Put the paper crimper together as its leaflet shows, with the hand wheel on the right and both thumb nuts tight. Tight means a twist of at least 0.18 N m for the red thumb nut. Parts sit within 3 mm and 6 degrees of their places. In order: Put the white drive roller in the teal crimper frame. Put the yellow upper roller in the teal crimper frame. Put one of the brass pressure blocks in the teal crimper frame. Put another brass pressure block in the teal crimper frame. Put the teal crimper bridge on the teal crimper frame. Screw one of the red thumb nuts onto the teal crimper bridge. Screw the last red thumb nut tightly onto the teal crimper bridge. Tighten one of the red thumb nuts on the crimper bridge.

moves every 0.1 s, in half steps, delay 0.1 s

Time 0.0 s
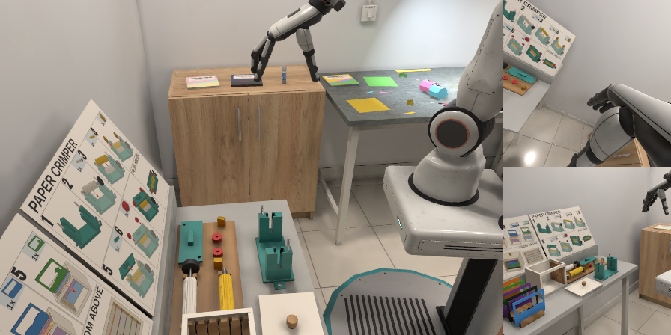C532 R525589521500600500400500509136t521485675i530648677m506649678r482650673l460647646e633512453

hold
Ri499500500m500498500
Ri497500500m500473498r500485502l500497502
Ri494500500m501437479r501441491l502469509
Ri493500499m502424446r502417458l509424494
Rm503447440r503432425l510415454
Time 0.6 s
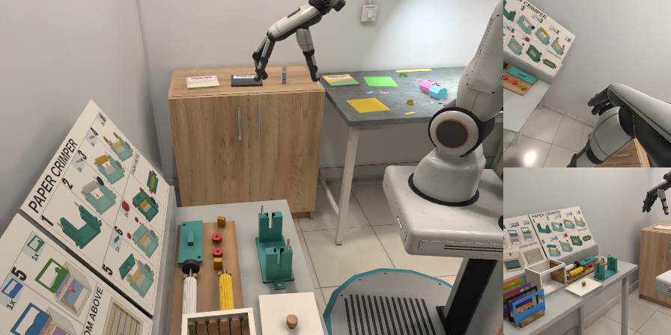C532 R525589521500600500400500509126t521485675i526648677m506614673r482624674l461637651e633512453

Rm502479459r502471436l506448436
R500500500m501496485r501495468l501487452
Rm500499491r501500493l500502483
Rr501500497l501500495
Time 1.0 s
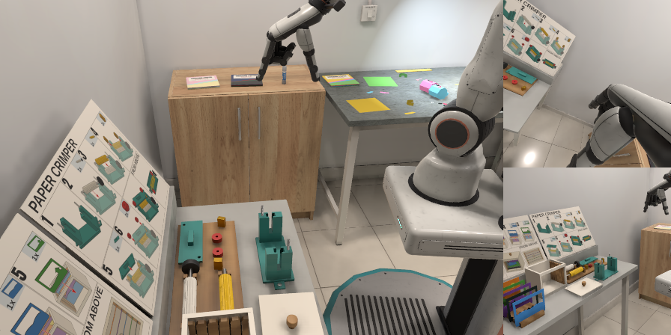C532 R525589521500600500400500509097t521484675i522643678m509562613r485557598l470553598e633512453

Rm500500495l501500497 B496498500
Rl501500497 B486494500
B477491500
Rl500501498 B477491500
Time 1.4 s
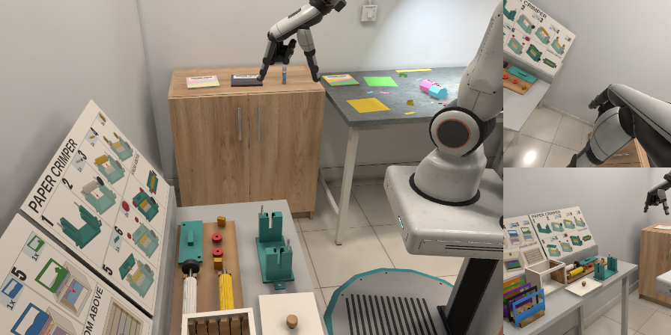C532 R526589522501600500400501509097t521484675i522643678m509562606r486557594l470554587e635512454

hold
hold
hold
hold
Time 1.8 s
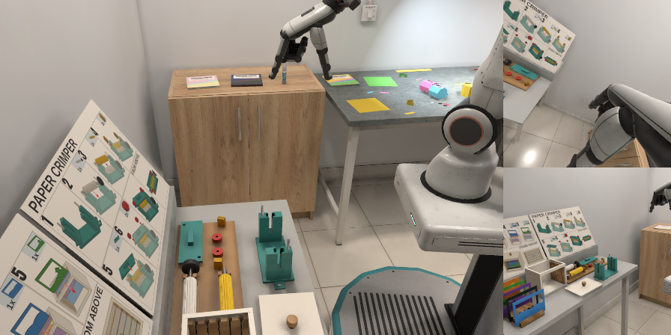C532 R534589524500600500400500509097t521484675i522643678m509562605r486557594l470555585e641512455

hold
hold
R500506500e500506500
R500518500e500518500
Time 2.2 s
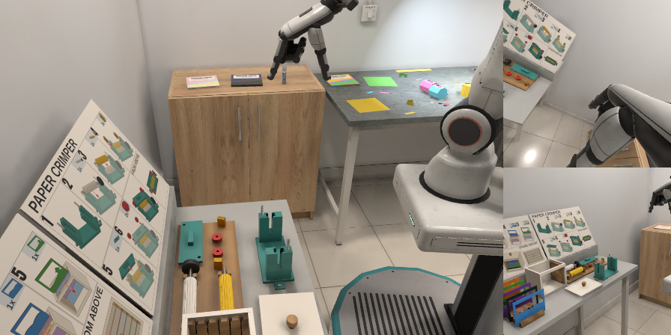C532 R533589524500600500400500509097t521484675i522643678m509562605r486557594l470555585e641512455

R500530500e500532500
R500540500e500540500
R501550498e500544500
R501552498e500542500
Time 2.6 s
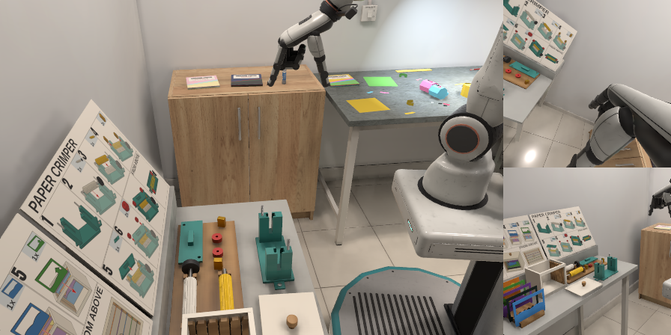C532 R533595524500600500400500509097t521484675i522643678m509562605r486557594l470555585e641518455

R502544501e500540500
R502540501e500540500
R500540500e500542500
R500540500e500542500
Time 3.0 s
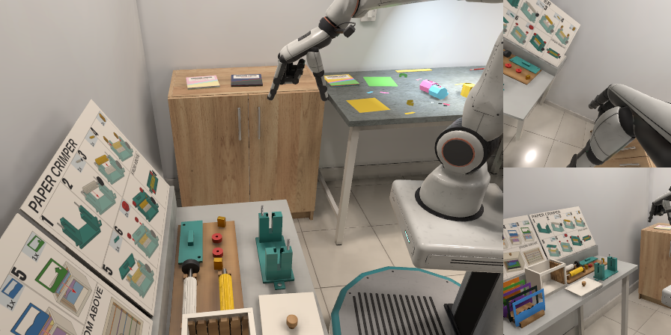C532 R533606524500600500400500509097t521484675i522643678m509562605r486557594l470555585e641527455

R500540500e500540500
R502540501e500540500
R502540501e500542500
R500538500e501542498
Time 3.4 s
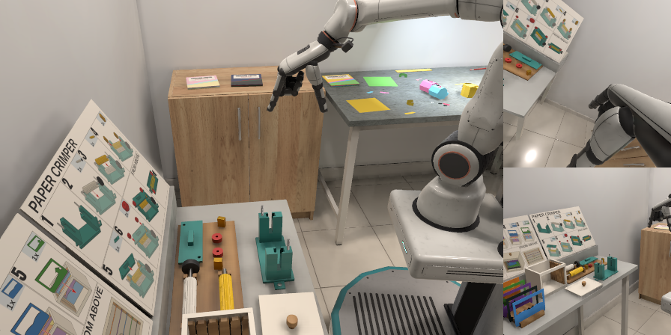C532 R533614524500600500400500509097t521484675i522643678m509562605r486557594l470555585e641536456

R501538498e501542498
R501540498e500542500
R500540500e500542500
R500538500e500542500
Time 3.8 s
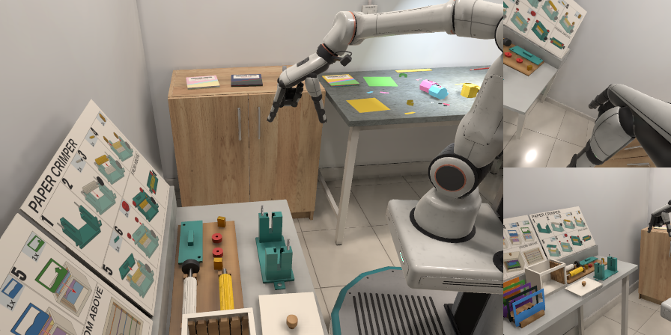C532 R533624524500600500400500509097t521484675i522643678m509562605r486557594l470555585e641545455

R500528500e501540498
R502516501e501528498
hold
hold
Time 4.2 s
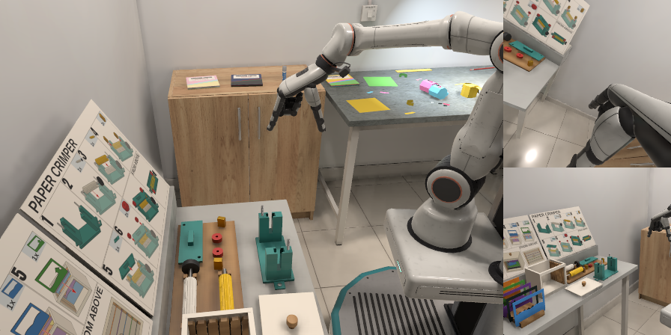C532 R533630524500600500400500509097t521484675i522643678m509562605r486557594l470555585e641553455

hold
hold
hold
R488502472502498501500t500504501i500497500
